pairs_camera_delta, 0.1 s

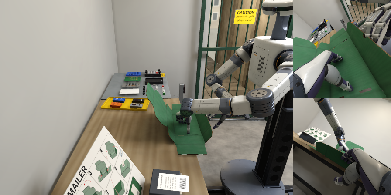R 395 156 1215, -70 71 -8, -60 -65 -46, 65, tips 15 7 125, 21 87 125, 4 87 125, -12 83 121, -27 89 109. L 235 172 1192, 9 89 45, 5 44 -90, 92, tips 15 8 124, 21 -97 127, 4 -101 126, -13 -102 122, -28 -101 104. Base. Camera 1528, -3 -91 -42

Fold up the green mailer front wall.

R: position x=-28 y=-19 z=-5 rotation rx=+3.6 ry=+2.3 rz=-7.7 grip=-1 thumb thumb_x=+0 thumb_y=+0 thumb_z=+0 ring ring_x=+0 ring_y=+9 ring_z=+0 little little_x=+0 little_y=-1 little_z=+0 | L: position x=+1 y=+9 z=+3 rotation rx=-0.8 ry=+0.2 rz=-0.7 grip=-1 thumb thumb_x=-1 thumb_y=-3 thumb_z=+1 index index_x=+1 index_y=-4 index_z=-1 middle middle_x=-1 middle_y=-3 middle_z=+1 little little_x=+0 little_y=+0 little_z=+0 | base forward=+0 left=+0 turn_left=+0.0
